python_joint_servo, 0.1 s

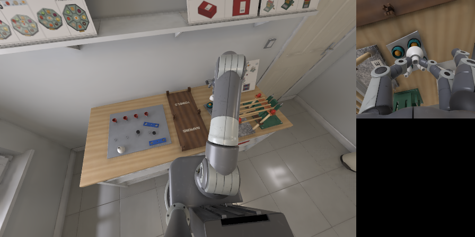R joints 11 55 -13 72 -3 61 -37, 716 -219 174, 5 -1 -100, 99 -11 5, 14, tips 0 -20 175, 30 94 177, 0 17 177, -30 94 176. Torso joints 906. Base. Head -5 57. Camera 10 151 922, 54 -4 -84, -8 -100 0
arm.servo_j([0.195, 0.953, -0.221, 1.252, -0.052, 1.070, -0.641])
arm.gripper.move(0.014)
arm.move_thumb(0.000, -0.020, 0.175)
arm.move_index(0.030, 0.094, 0.177)
arm.move_middle(0.000, 0.017, 0.177)
arm.move_ring(-0.030, 0.094, 0.176)
torso.move(0.906)
base.move(0.000, 0.000, 0.000)
head.move(-0.081, 0.997)

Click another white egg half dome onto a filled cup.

arm.servo_j([0.203, 0.990, -0.210, 1.245, -0.035, 1.038, -0.635])
arm.gripper.move(0.000)
arm.move_thumb(0.000, -0.007, 0.170)
arm.move_middle(0.000, -0.002, 0.169)
head.move(-0.080, 0.997)
